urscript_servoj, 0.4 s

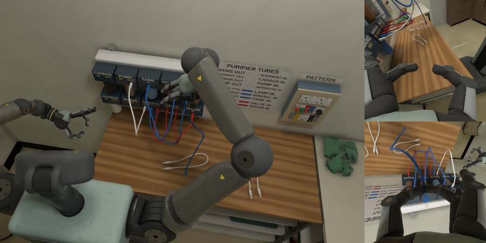R joints 159 42 -127 96 -82 53 39, 490 -241 547, 14 27 -95, -21 95 24, 0, tips 0 -10 129, 23 77 146, 0 7 131, -23 77 145. L joints 96 69 -120 98 -25 59 113, 486 216 228, -10 -92 -38, -91 24 -35, 27, tips 0 23 128, 23 -102 129, 0 -22 131, -23 -101 130. Torso joints 774. Base. Camera -133 -322 1329, 56 8 -83, 16 -99 2
servoj([2.7705, 0.7268, -2.2095, 1.6797, -1.4228, 0.9307, 0.6860]) # right
rq_move(255) # right
set_thumb([0.000, -0.010, 0.129]) # right
set_index([0.023, 0.077, 0.146]) # right
set_middle([0.000, 0.007, 0.131]) # right
set_ring([-0.023, 0.077, 0.145]) # right
servoj([1.6832, 1.2009, -2.0875, 1.7059, -0.4376, 1.0219, 1.9772]) # left
rq_move(200) # left
set_thumb([0.000, 0.023, 0.128]) # left
set_index([0.023, -0.102, 0.129]) # left
set_middle([0.000, -0.022, 0.131]) # left
set_ring([-0.023, -0.101, 0.130]) # left
set_torso([0.774])
set_base([0.000, 0.000, 0.0000])

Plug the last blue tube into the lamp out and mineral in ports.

servoj([2.8150, 0.6676, -2.0493, 1.8530, -1.3258, 0.9307, 1.3180]) # right
set_thumb([0.000, 0.010, 0.113]) # right
set_middle([0.000, -0.024, 0.103]) # right
servoj([1.5565, 1.1711, -2.0131, 1.6451, -0.3473, 1.0488, 2.1588]) # left
rq_move(199) # left
set_thumb([0.000, 0.023, 0.129]) # left
set_index([0.023, -0.103, 0.129]) # left
set_ring([-0.023, -0.103, 0.130]) # left
set_torso([0.773])
set_base([0.000, 0.000, -0.0003])
